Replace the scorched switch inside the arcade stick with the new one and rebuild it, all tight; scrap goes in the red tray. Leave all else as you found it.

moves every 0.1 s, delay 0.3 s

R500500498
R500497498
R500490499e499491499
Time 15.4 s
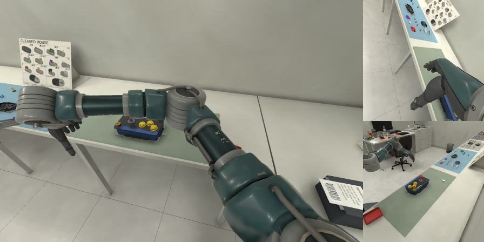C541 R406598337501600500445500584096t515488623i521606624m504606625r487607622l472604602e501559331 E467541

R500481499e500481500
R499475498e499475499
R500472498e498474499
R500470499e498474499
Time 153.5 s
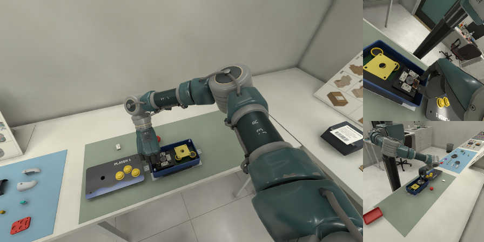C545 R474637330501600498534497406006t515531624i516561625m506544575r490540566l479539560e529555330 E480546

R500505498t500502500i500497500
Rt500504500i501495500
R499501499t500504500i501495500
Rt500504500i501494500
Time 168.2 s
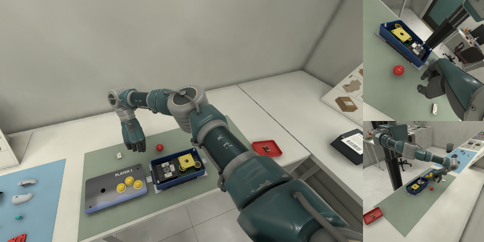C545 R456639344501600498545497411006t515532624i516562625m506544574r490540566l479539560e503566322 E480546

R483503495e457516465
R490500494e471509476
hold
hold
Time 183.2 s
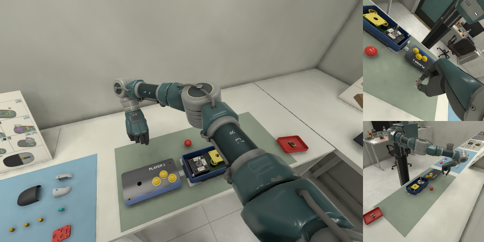C545 R462629347502600498537497407002t515535625i516560626m507544568r490541561l479540555e512564326 E480546

hold
B500499500
B496493500
B490481500
B482468500
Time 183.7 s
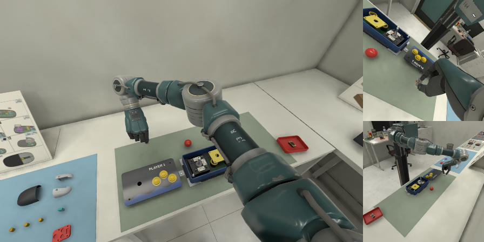C545 R462628347502600498537497407002t515535625i516560626m507544568r490541561l479540555e512563326 E480546

B476457499
B472451499
B473451500
B476456500
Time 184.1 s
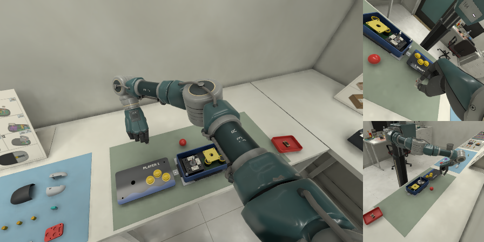C545 R463628347502600498537497407002t515535625i516560626m507544568r490541561l479540555e512562326 E480546

B481465500
B487477500
R497500498 B494490501
hold
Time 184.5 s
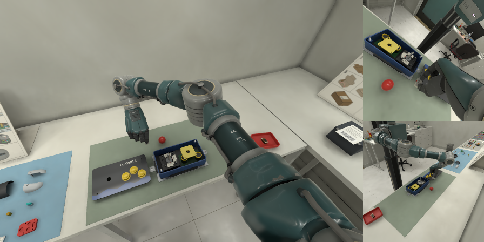C545 R461627347501600498537497407002t515535625i516560626m507544568r490541561l479540555e509563326 E480546

hold
hold
hold
hold
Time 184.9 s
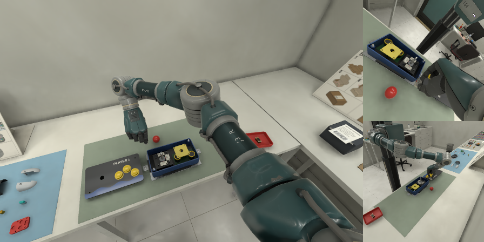C545 R461628347502600498537497407002t515535625i516560626m507544568r490541561l479540555e511563326 E480546

hold
hold
hold
R500497498
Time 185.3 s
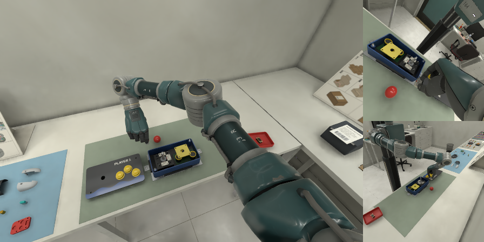C545 R462628347502600498537497407002t515535625i516560626m507544568r490541561l479540555e512563326 E480546

R501493498
R502488496
R504485492
R510486485500501500500
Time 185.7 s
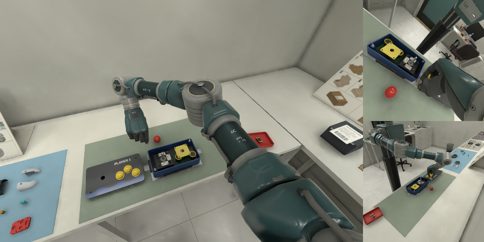C545 R462627347502600498537497407002t515535625i516560626m507544568r490541561l479540555e512562326 E480546

R515489479
R521494473500502500500
R523498469500502500500
R519504473
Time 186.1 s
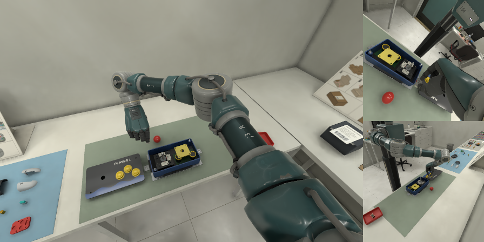C545 R465622343502600498537497407002t515535625i516560626m507544568r490541561l479540555e518559327 E480546

R513510480500501500500
R506521489500501500500
R503528494
R500529498
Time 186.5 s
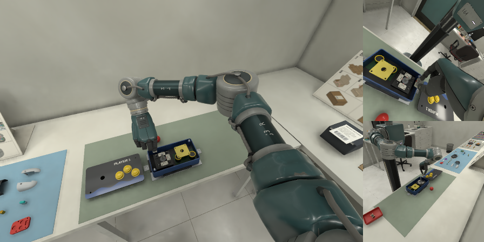C545 R473622333501600498535498406002t515535625i516560626m507544568r490541561l479540555e532558330 E480546

R500525499
R500515499
hold
hold
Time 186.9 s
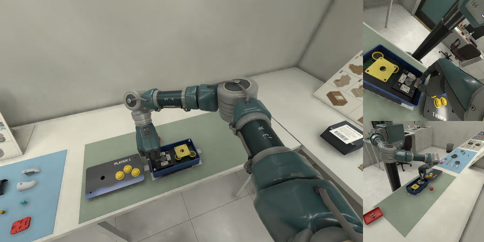C545 R474633331501600498534498406002t515535625i516560626m507544568r490541561l479540555e534563329 E480546

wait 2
R499500499
R498500499
hold
R499499499
hold
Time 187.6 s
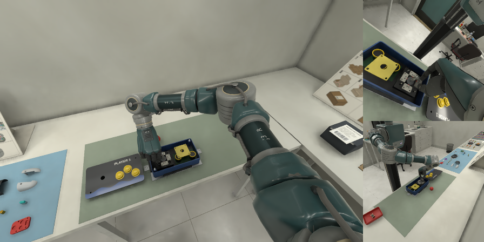C545 R474635331501600498534498406002t515535625i516560626m507544568r490541561l479540555e534565329 E480546

hold
R499501499501499500500
R499503498501498499500
R499505498502498498500
R499506498502498498500
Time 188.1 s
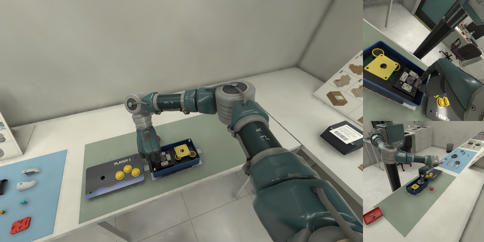C545 R474635331501600498534498406002t515535625i516560626m507544568r490541561l479540555e534565329 E480546

R499505498502498498500
R499505498501498498500
hold
R499502499
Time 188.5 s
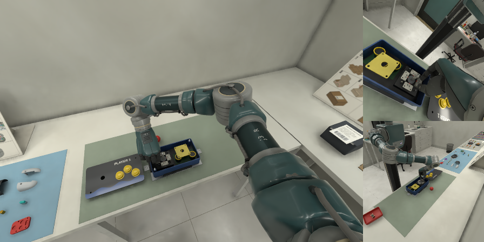C545 R474637331503600501537499407002t515535625i516560626m507544568r490541561l479540555e532566329 E480546

R499502499
hold
R500501498
R500501498
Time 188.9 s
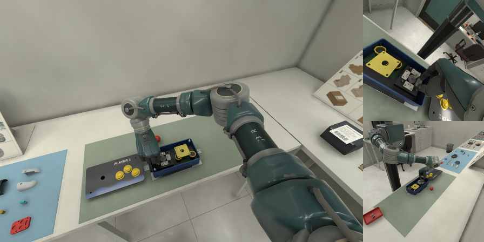C545 R474639331505600501538499408002t515535625i516560626m507544568r490541561l479540555e531566329 E480546

R500502499
R499502499
R499503499
R499500499
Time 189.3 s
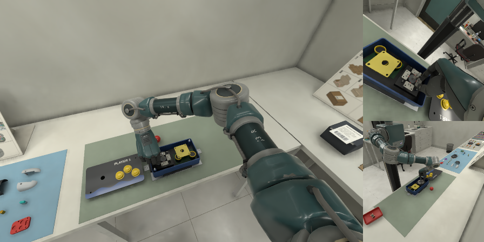C545 R474639331505600501538499408002t515535625i516560626m507544568r490541561l479540555e530567329 E480546

hold
hold
hold
hold
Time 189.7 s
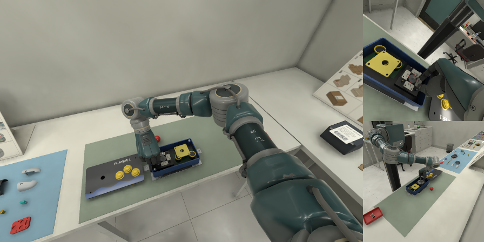C545 R474639331505600501539499408002t515535625i516560626m507544568r490541561l479540555e530567329 E480546

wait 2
Rt500503499i500497499m500499501r500500501l500499501
Rt500498499i499501499m500499504r500500502l500500502
Rt500496500i499504500m499500505r500500505l500500503
Rt500495500i499504500m500499503l500500502
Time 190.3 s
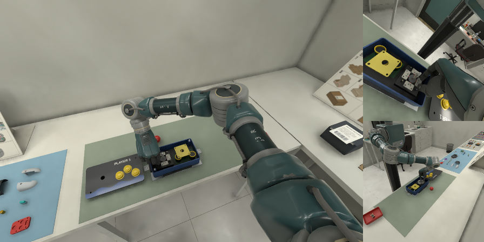C545 R474639331505600501539499408002t515535625i516559626m507544568r490541561l479540555e530567329 E480546

Ri499504500m500500502r500500502l500500502
R500497498r500500501
R500494498i499504501l501499501
R500489499i499504501
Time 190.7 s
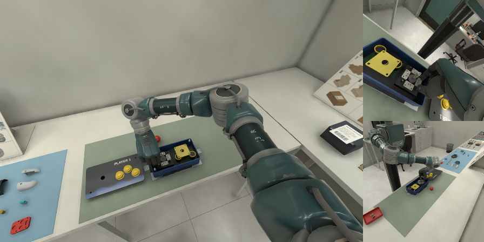C545 R474639331505600501538499408005t515532624i516561625m506543573r490541566l478540558e530567329 E480546

R499486499i500501500
R499483499i500499500
R499483499t500501500
R500488499
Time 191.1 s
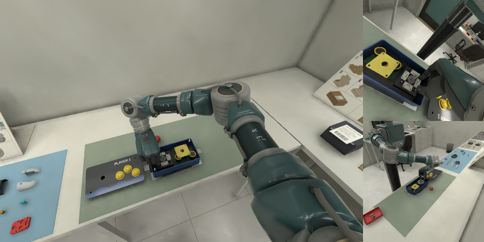C545 R474637331505600501538499408009t515530624i515564626m506543574r490540566l479539559e531566329 E480546

hold
hold
hold
hold
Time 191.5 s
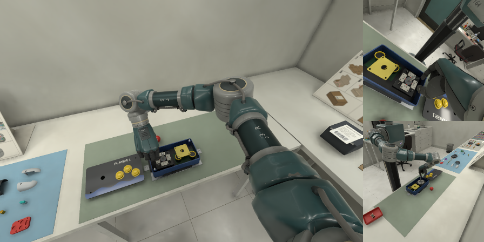C545 R474631331505600501538500408008t515531624i515564626m506543574r490540566l479539559e532563329 E480546

hold
R500500498
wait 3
Rt500498500i500502500m500500501
Rt500490502i500512502m499501512
Rt500475502i502526502m498514535
Rt500465499i505533499m497543546
Rt500469497i505527497m499557535
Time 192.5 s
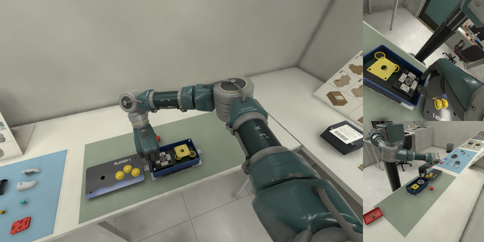C545 R474631331505600501538499408008t515530624i515564626m507543574r490540566l479539559e532563329 E480546

Ri506516497m502542513
Rt500492498m503524501
hold
Ri501501500
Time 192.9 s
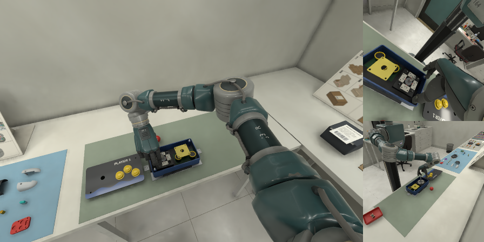C545 R474631331505600501538499408080t515496625i519599626m504583624r490540566l479539559e532563329 E480546

Rm500501500
R499495499500497500500t500505501i500495501m500494500
R500487499500491500500t500510501i500489501m500488500
R501482499500485500500t500512501i500490500m500488500e495486500
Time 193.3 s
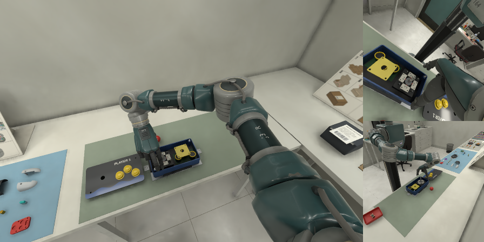C545 R474631331505600501538499408096t515488623i523605625m507606625r490540566l479539559e532563329 E480546

R505482501500482500500t500513500i501493499m500488500
R510487503500478500500t500511500i501492499m500489500
R516493507500473501500t500503500i500499500m500498500r500500499
R523499510500466501500t500505500i500497500m500497500r500500497l500500498
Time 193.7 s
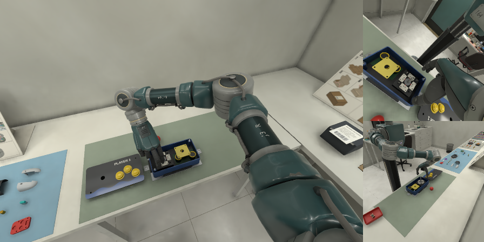C545 R475627331504600502551499414079t515500624i523593626m506594625r490540566l479539559e531560329 E480546

R529502512499458500500t500502500i500496500m500497500r499500500l500500501
R532504513499452500500t500503500i500498500m500498500r499500500l500500501
R532506514499449500500t500501500i500499500m500499500r500500501e510455497
R529510514499453500500t500502500i500499500m500499500e512455496
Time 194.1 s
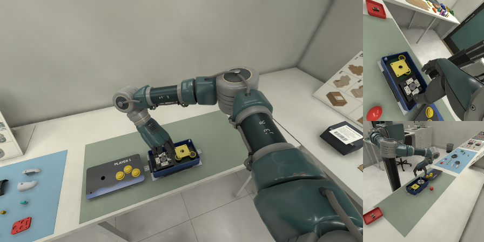C545 R482625335502600502582500443065t515508624i524588626m506587625r490540565l479539558e533556330 E480546

R526512512499460499500t500504500i500498500m500497500r500500498l500500498
R520517507498469499500t500501500i499500500m500499500r500500501l501500500
R512517505499478499500t500498500i500499500r500500501l500500501
R504513501500487499500m500501500l500500501e507511501
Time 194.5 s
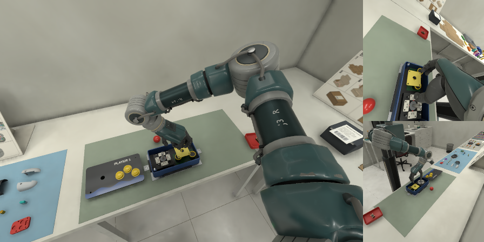C545 R495627341500600501600500507060t515510624i524585626m506585625r490540566l479539559e539542329 E480546

R500506499
hold
hold
hold
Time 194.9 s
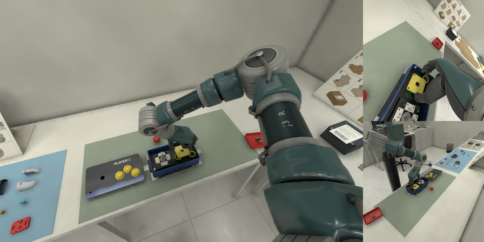C545 R499634343501600499594499535060t515509624i524584626m506584625r490540566l478539560e544544329 E480546

R500506499
R500512499
R500514499500499501500
R499511499500499501500
R500510499
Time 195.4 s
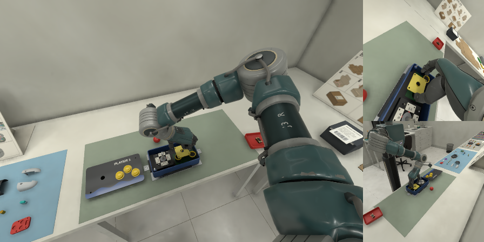C545 R499635343501600499594499535060t515509624i524584626m506584625r490540566l478539560e544546329 E480546

R500509499t500503500i500498500m500497500
R499505499t500505500i500495500m500495500
R499501499500499500500t500505500m500495500
Rt500504500i500495500m500495500
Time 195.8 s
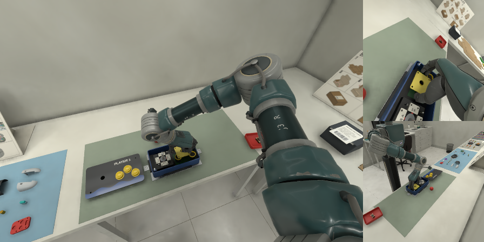C545 R499640343500600499593500536060t515509624i524584626m506584625r490540566l478539560e544549329 E480546

R500500499500500500500t500502500i500499500m500499500
Rt500507499i500498499m500498499r500500498l501500498
Rt500508499m500497499r500500497
Rt501508499i499496499m500496499r500500497l501500497
Ri499496500m500495499r500500497
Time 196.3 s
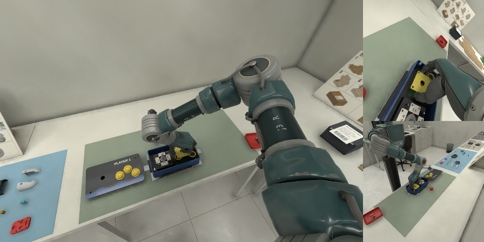C545 R499641343500600499593500536054t515512625i524580626m506580626r490540566l478539560e544550329 E480546

Rr500500497l500500497
Rr500500497
hold
Rt500508500i500496500r500501498l500501498
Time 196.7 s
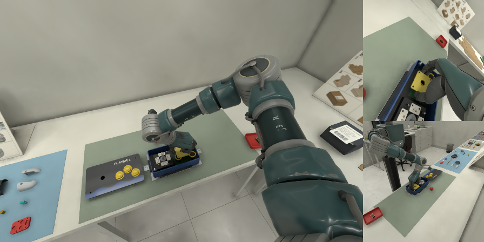C545 R499641343500600499593500536052t515513624i523580625m506580625r490540562l479539556e544550329 E480546

R499498499
R499495499
R499490498r500501498l500501499
R497482497
R494475496
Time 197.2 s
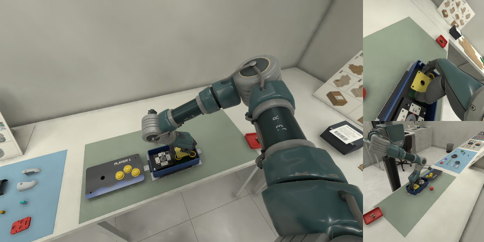C545 R499641343500600499593500536052t515513624i524580625m506580625r490541559l479540553e544550329 E480546

R490470495
R485470493
R479476490
R474484487
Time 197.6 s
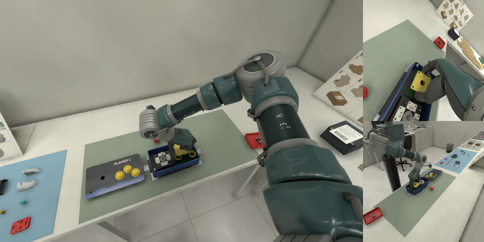C545 R498635342500600499593500536052t515513625i524580625m507580625r490542557l478541552e544546329 E480546

R470491486500501500500
R469496485
R475502488
R483507491
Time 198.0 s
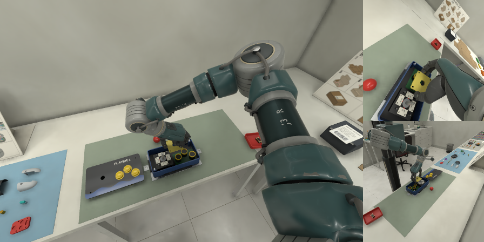C545 R490625339500600499593500536052t515513625i524580625m507580625r490542557l478541552e539542329 E480546

R492513496
R497518498
R500521499e493509500
R499520499e493508500
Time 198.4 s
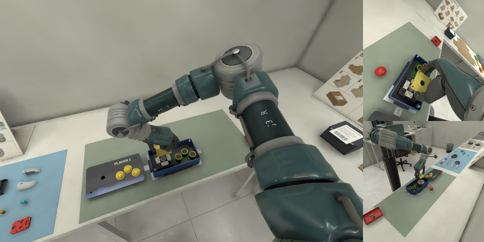C545 R481625335500600499594500535052t515513625i524580625m507580625r490542557l478541552e530543329 E480546

R500519498t499508499m500496500r499501500e497512501
R500517498e498513501
R500511499e497507500
Re499504500
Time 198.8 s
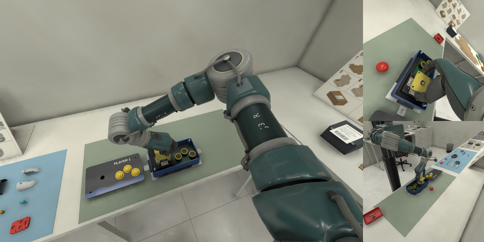C545 R480633334500600499594500535052t515513625i524580625m507580625r490542557l478541552e527547329 E480546

R499499499
hold
hold
R500500499499501499500
